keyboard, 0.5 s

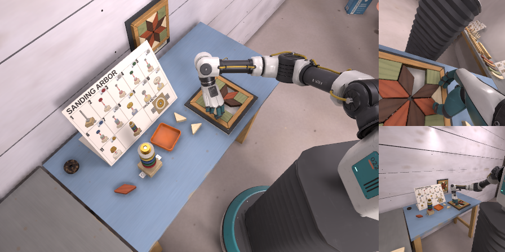R 136 1010 636, 0 100 0, 42 0 -91, 46, tips 15 17 124, 24 77 125, 6 77 125, -10 40 65, -22 39 59. Base. Camera 1051, 2 88 48, 100 -3 0

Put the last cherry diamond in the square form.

> a1 r18 s4 e2 ring 0 0 1
